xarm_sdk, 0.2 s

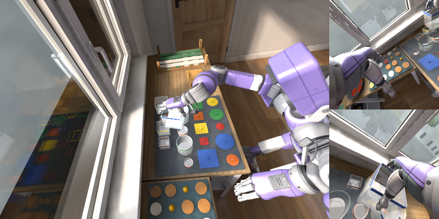R 652 -133 233, 14 -7 -99, 95 -28 16, 96, tips 6 -16 120, 21 117 118, 4 107 122, -13 107 119. L 407 271 338, 0 0 -100, -100 0 0, 96, tips 15 12 123, 21 -106 124, 4 -106 125, -13 -107 122. Base. Camera 626 380 915, 8 -63 -77, -99 5 -13
right.set_servo_cartesian([651.8, -132.7, 232.7, 170.8, 1.7, 73.1])
right.set_gripper_position(850)
right.move_thumb(5.6, -16.2, 119.6)
right.move_index(20.9, 116.7, 117.8)
right.move_middle(3.8, 106.7, 121.7)
right.move_ring(-12.9, 106.5, 119.4)
left.set_servo_cartesian([406.8, 271.2, 338.2, 180.0, -0.1, -89.9])
left.set_gripper_position(850)
left.move_thumb(15.1, 12.0, 123.1)
left.move_index(21.1, -105.7, 124.2)
left.move_middle(4.0, -106.2, 125.3)
left.move_ring(-12.5, -106.9, 121.5)
base.move(0.0, 0.0, 0.0)

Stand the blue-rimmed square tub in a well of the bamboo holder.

right.set_servo_cartesian([630.5, -194.5, 236.7, 171.4, 2.6, 65.2])
right.move_thumb(3.6, -12.0, 120.5)
right.move_index(21.0, 117.2, 118.1)
right.move_middle(3.9, 103.2, 122.0)
right.move_ring(-12.3, 99.4, 121.1)
left.set_servo_cartesian([406.7, 271.0, 338.3, 180.0, 0.0, -89.9])
base.move(-0.2, -0.1, 0.0)
